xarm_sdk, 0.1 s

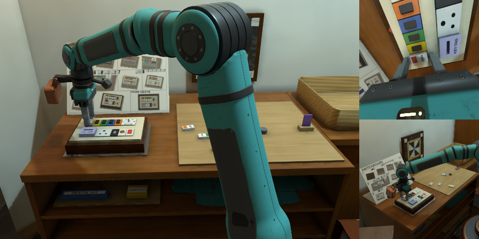R 508 576 850, 0 0 -100, -99 -15 0, 52. Camera -379 145 1318, 88 11 -46, 12 -99 -1
arm.set_servo_cartesian([507.8, 575.8, 849.9, 180.0, 0.1, -81.5])
arm.set_gripper_position(403)

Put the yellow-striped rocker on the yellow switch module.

arm.set_servo_cartesian([503.9, 551.2, 869.3, 179.9, 0.1, -81.2])
